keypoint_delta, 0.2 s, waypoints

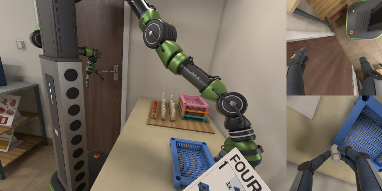R 302 356 319, -1 100 5, -46 -5 89, 14, tips 0 -16 145, 12 16 147, -12 16 147. L -384 272 1103, 21 96 20, -68 29 -67, 126, tips 0 75 145, 12 -74 147, -12 -74 147. Base. Camera 437, 2 31 95, 100 -8 0

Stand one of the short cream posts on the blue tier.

R500501500501501497497500505t500498500i500504500m500504500 L500500500 B500500500
